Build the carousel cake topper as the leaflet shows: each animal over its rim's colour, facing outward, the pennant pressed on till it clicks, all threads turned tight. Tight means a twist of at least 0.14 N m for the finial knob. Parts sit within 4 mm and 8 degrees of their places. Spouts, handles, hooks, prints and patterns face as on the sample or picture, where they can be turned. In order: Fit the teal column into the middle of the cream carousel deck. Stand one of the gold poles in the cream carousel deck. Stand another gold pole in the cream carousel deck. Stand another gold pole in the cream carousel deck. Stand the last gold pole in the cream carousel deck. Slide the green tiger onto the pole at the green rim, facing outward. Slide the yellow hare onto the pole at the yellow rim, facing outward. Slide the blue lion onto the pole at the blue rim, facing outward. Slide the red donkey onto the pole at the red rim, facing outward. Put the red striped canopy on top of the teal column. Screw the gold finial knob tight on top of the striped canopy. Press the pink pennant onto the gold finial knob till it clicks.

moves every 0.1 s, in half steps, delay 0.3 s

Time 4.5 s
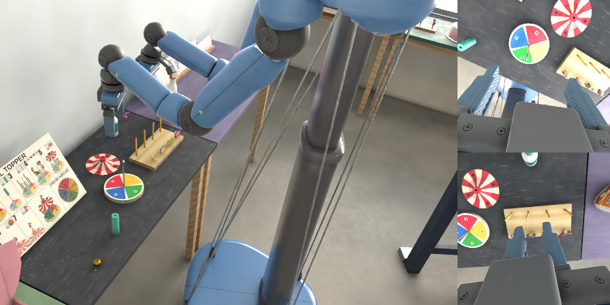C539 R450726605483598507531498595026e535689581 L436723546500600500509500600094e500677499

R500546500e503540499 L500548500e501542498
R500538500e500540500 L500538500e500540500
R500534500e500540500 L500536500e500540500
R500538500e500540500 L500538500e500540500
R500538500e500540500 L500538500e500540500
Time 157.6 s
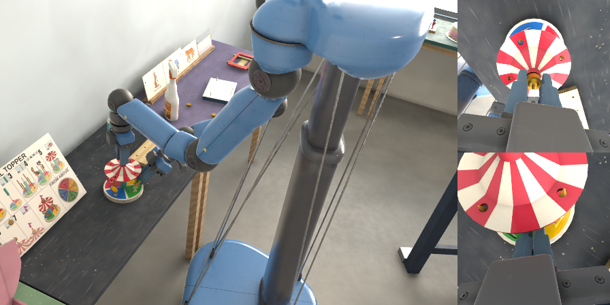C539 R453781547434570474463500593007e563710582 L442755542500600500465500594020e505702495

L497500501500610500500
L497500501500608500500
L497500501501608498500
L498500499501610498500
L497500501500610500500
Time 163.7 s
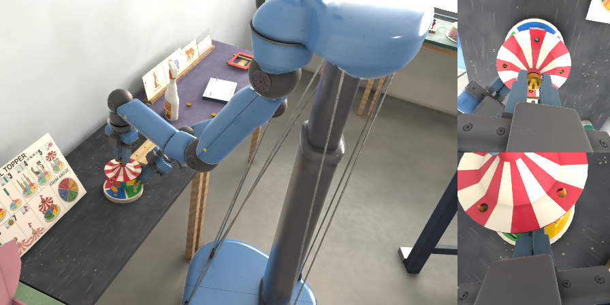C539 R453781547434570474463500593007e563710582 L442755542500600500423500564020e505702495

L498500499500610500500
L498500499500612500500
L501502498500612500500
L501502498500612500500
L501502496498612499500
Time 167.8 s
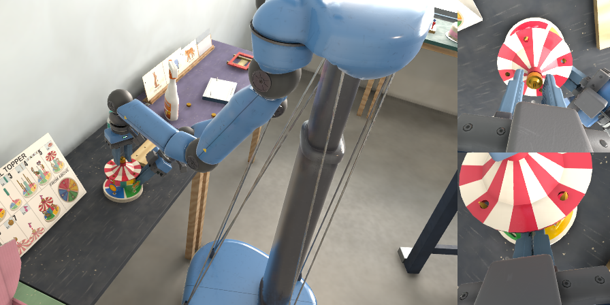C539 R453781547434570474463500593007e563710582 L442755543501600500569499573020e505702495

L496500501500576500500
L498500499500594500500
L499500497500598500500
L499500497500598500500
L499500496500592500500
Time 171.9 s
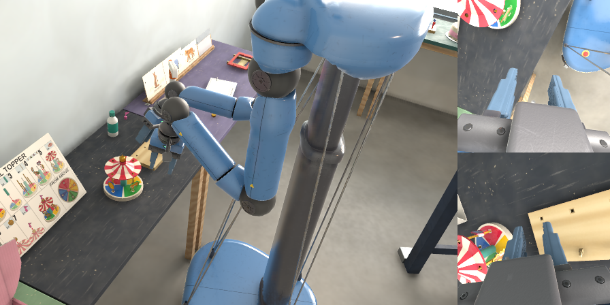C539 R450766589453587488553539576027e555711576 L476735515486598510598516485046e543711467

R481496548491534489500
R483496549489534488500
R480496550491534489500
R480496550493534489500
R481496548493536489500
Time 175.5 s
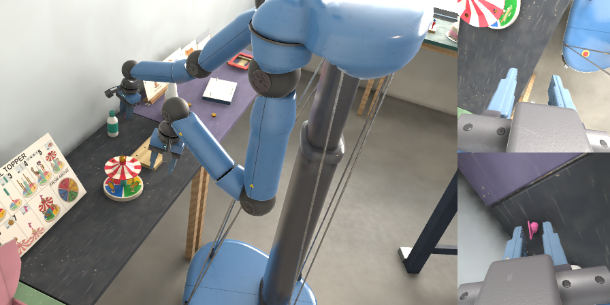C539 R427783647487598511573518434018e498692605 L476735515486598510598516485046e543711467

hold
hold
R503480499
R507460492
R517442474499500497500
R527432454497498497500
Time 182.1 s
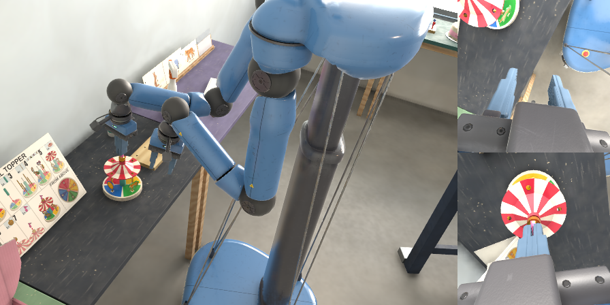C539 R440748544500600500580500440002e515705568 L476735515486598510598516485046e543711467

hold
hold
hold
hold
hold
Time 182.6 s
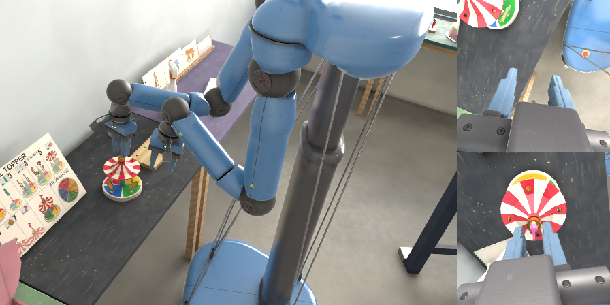C539 R441748544500600500580500440026e515705568 L476735515486598510598516485046e543711467

R500492500
R500480500
R500464500
R501456504499500502500
R504458520498500506500
R508466543499500510500
R515482573499500510500
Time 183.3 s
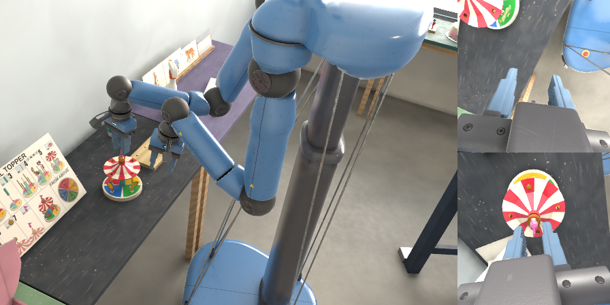C539 R441742544499600500580500440026e515704568 L476735515486598510598516485046e543711467

R520498596500500506500
R524508602501500503500
R522512595
R516510569502500501500
R510506544
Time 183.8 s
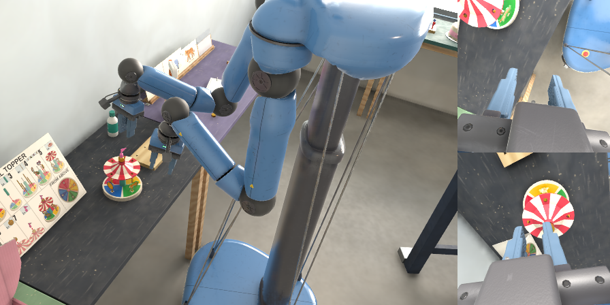C539 R444737562492600499580505440026e523708575 L476735515486598510598516485046e543711467

R504502520
R501500504
L500500500
hold
hold
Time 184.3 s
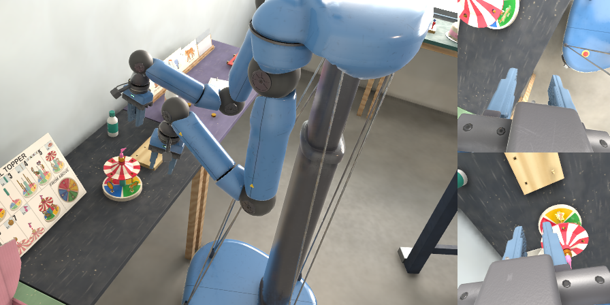C539 R447739576492600499580506441026e527709578 L476735515486598510598516485046e543711467

hold
hold
hold
R500500500
hold
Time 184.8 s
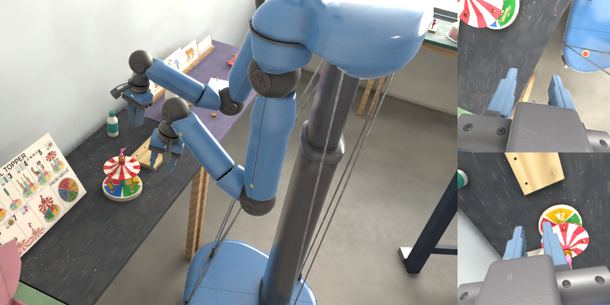C539 R447739576492600499580506441026e527709578 L476735515486598510598516485046e543711467

hold
hold
hold
hold
hold
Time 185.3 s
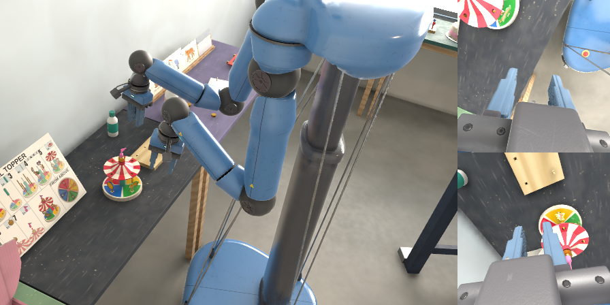C539 R447739576492600499580506441026e527709578 L476735515486598510598516485046e543711467

done
